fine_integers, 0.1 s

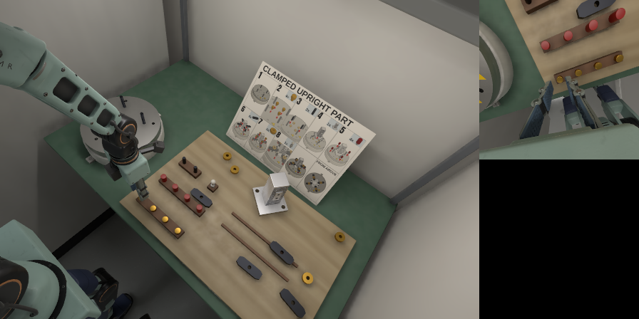R 345 97 81, -1 0 -100, -8 -100 0, 33. Base. Camera 203 -291 821, 48 27 -83, 64 -76 12
34500,9737,8112,31366,-1331,-213,3256,0,0,0

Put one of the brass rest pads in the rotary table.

34505,9692,7730,31366,-1330,-203,3258,5,3,0
